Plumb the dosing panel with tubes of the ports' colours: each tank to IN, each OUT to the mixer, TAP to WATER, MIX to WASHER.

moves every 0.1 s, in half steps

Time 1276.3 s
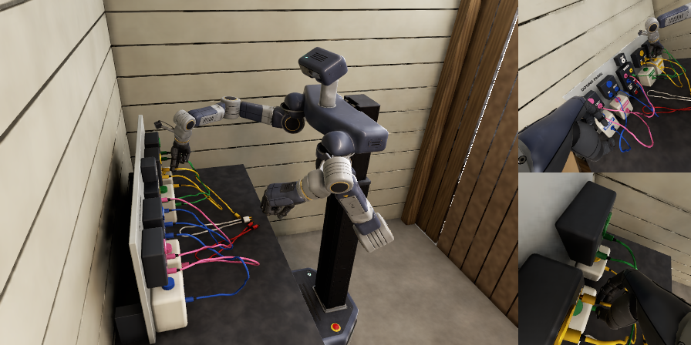C530 R413696591480588457489542590010t515534624i524559626m506559626r490540566l479539560e471648650 L513652455483596522595522480012t515472624i516434625m506456575r490460566l479461559e587670457

R501498502t500504500i500494500m500494500
Rt500504500i500494500m500494500
Rt500504500i500494499m500494499
Rt500505500i500499499m500493499
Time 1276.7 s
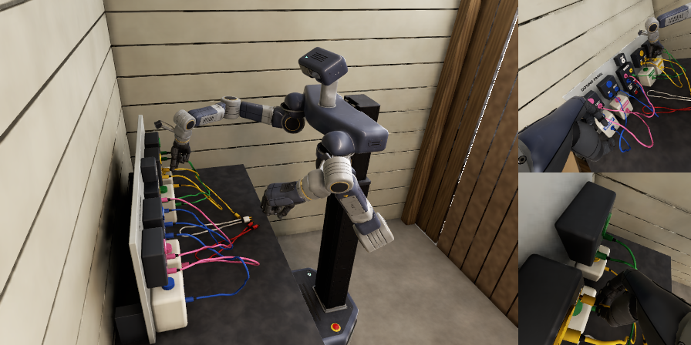C530 R413696591480588457490542590004t516536625i524555626m507555627r490540566l479539560e471648650 L513652455483596522595522480012t515472624i516434625m506456575r490460566l479461559e587670457

Rm500492499
Rt500507498i499495499m499495498
Rt501520492i497488496m498489493r500501498l500500498
Rt502532486i496483494m498483490r500500497
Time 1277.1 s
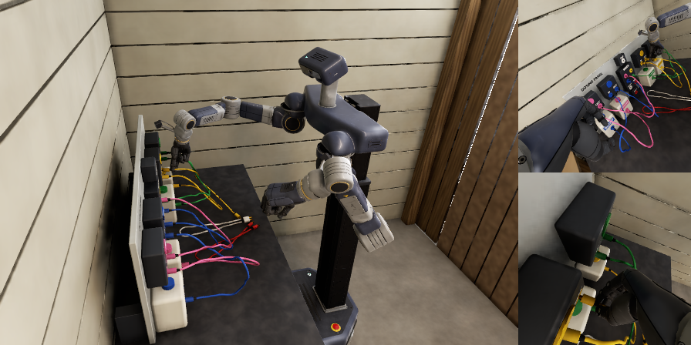C530 R413696591480588457490542590003t516536625i524553626m506554627r490540566l479539559e471648650 L513652455483596522595522480012t515472624i516434625m506456575r490460566l479461559e587670457

Rt504535483i495482492m498481489r500500497l501500497
Rr500500497
Rr500500497l501501497
Rt503531487i492487495m499484491r500500497
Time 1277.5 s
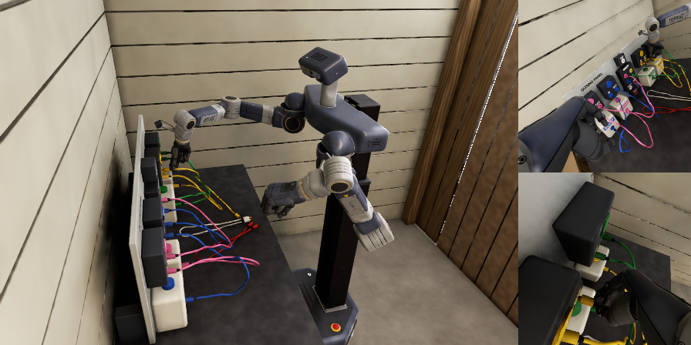C530 R413696591480588457490542590000t516537625i528551625m507553627r490540562l479540555e471648650 L513652455483596522595522480012t515472624i516434625m506456575r490460566l479461559e587670457

Rt502527489i492489496m498486492r500500497l500500498
Rt502521492i494491496m499488494l500500498
Rt503519493i497490496m502490495r500501498l500501499
R504500499500498500500t504520493m504490495
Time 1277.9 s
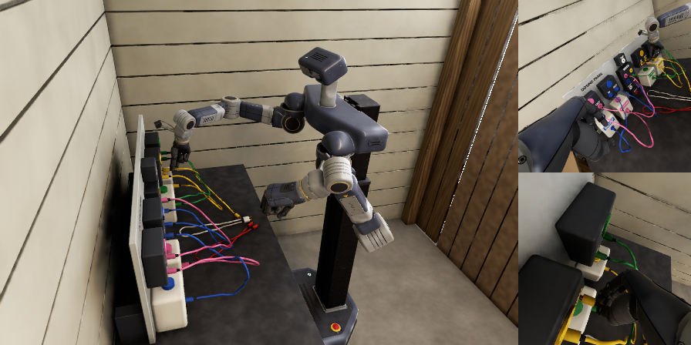C530 R413695591480588457490542590001t514537625i525553626m505553626r491540559l479540553e471648650 L513652455483596522595522480012t515472624i516434625m506456575r490460566l479461559e587670457

R497500500t503521492i497488495m501489494r499502500e500496497
R489502499t503522492m499488494l500500501e499496493
R480502498t503523491e496496483
R469502495t503524490i495487495m499487493r500500501
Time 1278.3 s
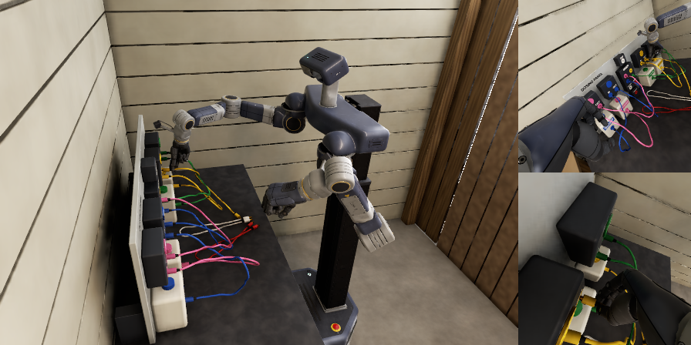C530 R412696591481589458489541591000t514537625i525552626m505553626r490542559l478541554e471647649 L514652455483596522595522480012t515472624i516434625m506456575r490460566l479461559e587670457

R462500493t503526490m500486493
R458500491t504526489i495486494
R460504490t504527489m499486493
Rt504528488i496484493r500500499
